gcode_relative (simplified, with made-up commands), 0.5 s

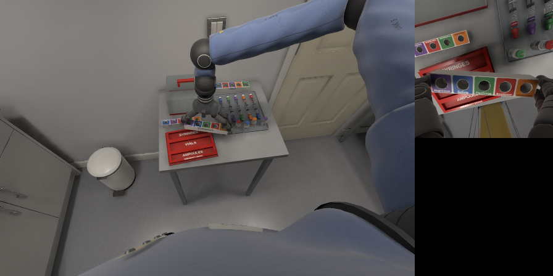R 646 -83 949, -1 -1 -100, -31 -95 1, 152, tips 0 -110 164, 15 111 164, -15 111 164. Base. Head -8 57. Camera 127 -16 1673, 53 -7 -84, -14 -99 0

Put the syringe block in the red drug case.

G91 G1 X23.6 Y71.0 Z-40.0 A0.5 B-0.1 C18.5 S152.3
M100 (thumb) 0.0 -1.3 -0.9
M100 (index) 0.0 -1.3 0.1
